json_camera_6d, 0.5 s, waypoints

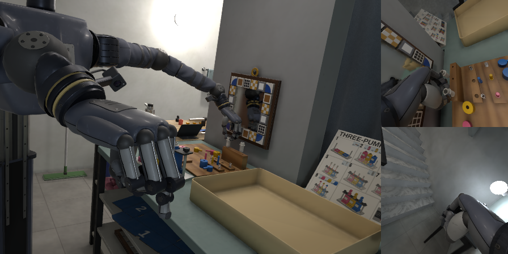R -31 87 330, 27 96 2, 84 -22 -49, 0, tips 21 44 80, 18 47 124, 6 44 75, -10 40 66, -22 39 60. L 178 47 1416, -13 97 22, -83 -23 51, 13, tips 15 -32 124, 23 -59 125, 6 -61 125, -10 -40 64, -21 -39 58. Base. Camera 456, 12 -97 -22
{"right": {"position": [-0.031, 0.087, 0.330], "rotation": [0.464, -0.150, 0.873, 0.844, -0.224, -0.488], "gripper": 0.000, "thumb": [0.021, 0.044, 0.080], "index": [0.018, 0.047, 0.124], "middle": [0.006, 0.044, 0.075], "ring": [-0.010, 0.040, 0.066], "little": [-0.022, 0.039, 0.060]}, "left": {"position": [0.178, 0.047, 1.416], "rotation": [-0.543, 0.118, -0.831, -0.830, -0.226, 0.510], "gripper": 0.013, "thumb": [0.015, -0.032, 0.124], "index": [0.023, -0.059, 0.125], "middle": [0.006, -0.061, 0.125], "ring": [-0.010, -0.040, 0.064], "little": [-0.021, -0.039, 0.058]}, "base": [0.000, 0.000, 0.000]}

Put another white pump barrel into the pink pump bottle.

{"right": {"position": [-0.031, 0.087, 0.329], "rotation": [0.465, -0.151, 0.873, 0.844, -0.224, -0.488], "gripper": 0.000, "thumb": [0.021, 0.044, 0.080], "index": [0.018, 0.048, 0.125], "middle": [0.006, 0.044, 0.075], "ring": [-0.010, 0.040, 0.066], "little": [-0.023, 0.038, 0.060]}, "left": {"position": [0.176, -0.036, 1.390], "rotation": [-0.577, 0.110, -0.809, -0.807, -0.227, 0.545], "gripper": 0.000, "thumb": [0.015, -0.042, 0.121], "index": [0.023, -0.053, 0.124], "middle": [0.006, -0.053, 0.123], "ring": [-0.010, -0.040, 0.060], "little": [-0.021, -0.039, 0.054]}, "base": [0.000, 0.000, 0.000]}
